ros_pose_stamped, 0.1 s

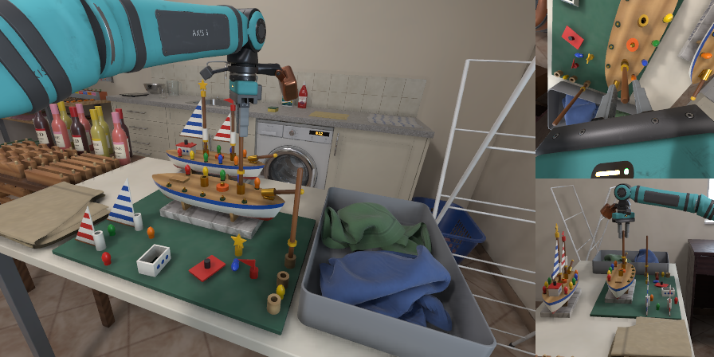R 856 -35 293, 0 0 -100, 77 64 0, 28. Base. Camera 276 -338 443, 86 33 -40, 38 -92 5
pose: {position: {x: 0.8555, y: -0.0351, z: 0.2933}, orientation: {x: -0.424, y: -0.906, z: -0.002, w: 0.001}}
gripper: {position: 0.0279}
base: {forward: 0.0000, left: 0.0000, turn_left: 0.000}

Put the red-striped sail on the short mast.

pose: {position: {x: 0.8558, y: -0.0351, z: 0.2931}, orientation: {x: -0.424, y: -0.906, z: -0.002, w: 0.001}}
